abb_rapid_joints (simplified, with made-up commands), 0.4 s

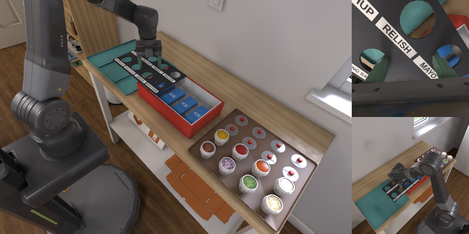R joints -16 34 91 -1 54 -36, 535 66 125, 3 -1 -100, 80 -60 3, 75. Torso joints 492. Base. Camera 55 -548 689, 48 42 -77, 72 -69 7
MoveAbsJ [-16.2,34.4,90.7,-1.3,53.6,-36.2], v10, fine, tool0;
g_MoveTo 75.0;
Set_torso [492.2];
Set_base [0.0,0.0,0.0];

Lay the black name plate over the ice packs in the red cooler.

MoveAbsJ [-4.6,34.2,89.3,-2.0,54.2,-47.0], v300, fine, tool0;
g_MoveTo 66.5;
Set_base [-0.1,-0.1,0.0];
